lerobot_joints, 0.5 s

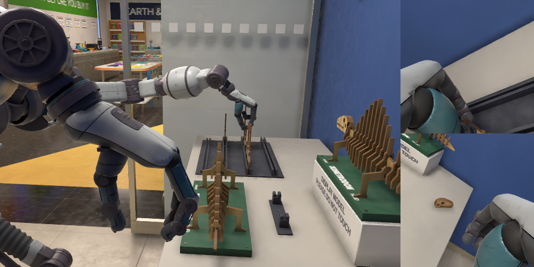R joints 124 87 -64 112 83 -79 24, 652 -519 249, 0 -1 -100, 100 0 0, 50, tips 22 23 153, 30 93 155, 6 94 154. L joints 110 66 -62 90 61 -69 36, 861 517 117, 6 1 -100, -98 -21 -6, 0, tips 21 -47 153, 25 -69 154, 9 -53 89. Torso joints 284. Base. Camera 754 -917 489, -6 96 -28, 100 7 1
{"right_j1.pos": 123.6, "right_j2.pos": 87.0, "right_j3.pos": -63.6, "right_j4.pos": 111.6, "right_j5.pos": 83.0, "right_j6.pos": -78.8, "right_j7.pos": 24.5, "right_grip.pos": 42, "right_thumb_x.pos": 21.5, "right_thumb_y.pos": 22.9, "right_thumb_z.pos": 152.9, "right_index_x.pos": 29.7, "right_index_y.pos": 93.4, "right_index_z.pos": 154.7, "right_middle_x.pos": 6.0, "right_middle_y.pos": 93.6, "right_middle_z.pos": 154.0, "left_j1.pos": 109.6, "left_j2.pos": 66.4, "left_j3.pos": -62.2, "left_j4.pos": 90.3, "left_j5.pos": 60.7, "left_j6.pos": -68.8, "left_j7.pos": 35.6, "left_grip.pos": 0, "left_thumb_x.pos": 21.3, "left_thumb_y.pos": -47.2, "left_thumb_z.pos": 152.5, "left_index_x.pos": 24.5, "left_index_y.pos": -68.9, "left_index_z.pos": 154.5, "left_middle_x.pos": 9.0, "left_middle_y.pos": -53.4, "left_middle_z.pos": 89.1, "t1.pos": 283.5, "forward.pos": 0.0, "left.pos": 0.0, "turn_left.pos": 0.0}

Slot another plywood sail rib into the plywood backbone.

{"right_j1.pos": 123.7, "right_j2.pos": 87.0, "right_j3.pos": -63.5, "right_j4.pos": 111.6, "right_j5.pos": 83.1, "right_j6.pos": -79.0, "right_j7.pos": 24.5, "right_grip.pos": 42, "right_thumb_x.pos": 21.7, "right_thumb_y.pos": 22.7, "right_thumb_z.pos": 152.9, "right_index_x.pos": 29.6, "right_index_y.pos": 93.5, "right_index_z.pos": 154.7, "right_middle_x.pos": 6.0, "right_middle_y.pos": 93.7, "right_middle_z.pos": 154.0, "left_j1.pos": 112.8, "left_j2.pos": 66.4, "left_j3.pos": -63.6, "left_j4.pos": 90.3, "left_j5.pos": 61.9, "left_j6.pos": -70.2, "left_j7.pos": 35.3, "left_grip.pos": 0, "left_thumb_x.pos": 22.1, "left_thumb_y.pos": -53.5, "left_thumb_z.pos": 150.5, "left_index_x.pos": 25.3, "left_index_y.pos": -62.0, "left_index_z.pos": 152.2, "left_middle_x.pos": 9.0, "left_middle_y.pos": -53.8, "left_middle_z.pos": 82.0, "t1.pos": 282.2, "forward.pos": 0.1, "left.pos": -0.1, "turn_left.pos": 0.0}
